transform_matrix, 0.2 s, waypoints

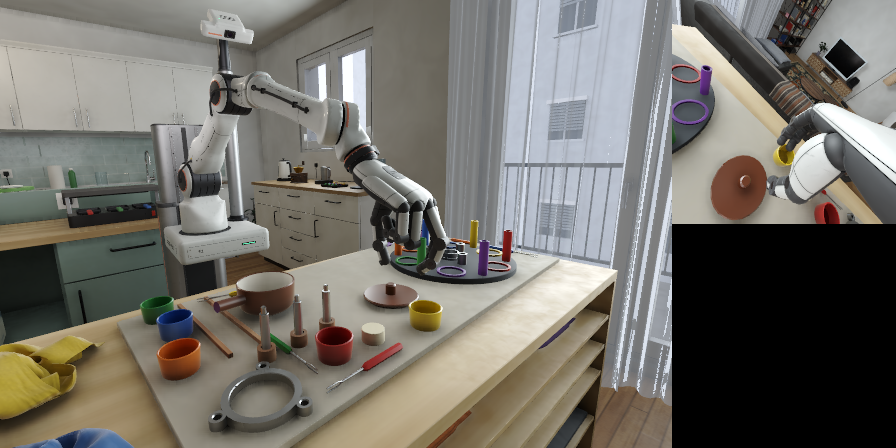R 835 178 116, -1 1 -100, 94 33 -1, 60, tips 21 25 177, 34 107 178, 9 107 178, -14 57 94, -30 56 84. Base. Camera 1275 -280 315, -81 56 -20, 57 82 -3
matrix: -0.334 0.943 -0.008 0.835 0.943 0.334 0.006 0.178 0.008 -0.005 -1.000 0.116; gripper: 0.060; thumb: 0.021 0.025 0.177; index: 0.034 0.107 0.178; middle: 0.009 0.107 0.178; ring: -0.014 0.057 0.094; little: -0.030 0.056 0.084
base: 0.000 0.000 0.000

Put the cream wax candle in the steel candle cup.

matrix: -0.234 0.972 -0.001 0.858 0.972 0.234 0.001 0.123 0.002 0.000 -1.000 0.101; little: -0.031 0.056 0.084
